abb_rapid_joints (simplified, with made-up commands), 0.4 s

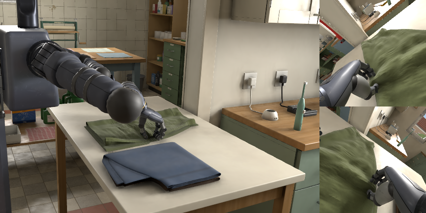R joints 53 73 -75 138 32 -68 80, 423 -242 17, 3 9 -100, 100 -8 2, 25, tips 16 32 122, 21 71 125, 4 73 124, -12 72 122, -28 74 110. L joints 71 20 -92 120 32 -96 97, 443 -8 18, 2 -2 -100, -100 1 -2, 26, tips 16 -31 122, 21 -70 125, 4 -75 125, -12 -73 122, -27 -75 109. Torso joints 610. Base. Camera -237 -1319 502, 52 81 -28, 85 -53 5
T_ROB_R: MoveAbsJ [53.4,73.4,-75.3,138.1,31.5,-68.3,79.8], v10, fine, tool0;
T_ROB_R: g_MoveTo 25.1;
T_ROB_R: Set_thumb [16.1,32.0,122.2];
T_ROB_R: Set_index [21.3,71.0,124.6];
T_ROB_R: Set_middle [4.0,73.1,124.4];
T_ROB_R: Set_ring [-12.0,72.1,122.0];
T_ROB_R: Set_little [-27.9,74.4,109.6];
T_ROB_L: MoveAbsJ [71.0,20.3,-91.8,120.2,32.3,-96.3,97.1], v10, fine, tool0;
T_ROB_L: g_MoveTo 26.5;
T_ROB_L: Set_thumb [15.7,-31.0,122.3];
T_ROB_L: Set_index [20.9,-69.8,124.7];
T_ROB_L: Set_middle [4.1,-75.2,124.8];
T_ROB_L: Set_ring [-12.5,-72.6,121.8];
T_ROB_L: Set_little [-27.2,-74.5,109.4];
Set_torso [610.3];
Set_base [0.0,0.0,0.0];

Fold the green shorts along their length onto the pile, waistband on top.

T_ROB_R: MoveAbsJ [52.9,73.6,-75.5,138.7,30.9,-68.4,80.2], v20, fine, tool0;
T_ROB_R: g_MoveTo 37.3;
T_ROB_R: Set_thumb [15.1,20.3,124.3];
T_ROB_R: Set_index [21.3,71.6,125.7];
T_ROB_R: Set_middle [4.0,72.4,125.6];
T_ROB_R: Set_ring [-13.1,72.6,122.0];
T_ROB_R: Set_little [-27.3,73.7,109.6];
T_ROB_L: MoveAbsJ [71.3,20.3,-92.6,120.8,32.7,-96.4,98.1], v20, fine, tool0;
T_ROB_L: g_MoveTo 36.4;
T_ROB_L: Set_thumb [15.0,-22.8,124.1];
T_ROB_L: Set_index [20.9,-72.5,125.7];
T_ROB_L: Set_middle [4.1,-73.4,125.5];
T_ROB_L: Set_ring [-12.5,-71.3,121.7];
T_ROB_L: Set_little [-27.4,-73.3,109.4];
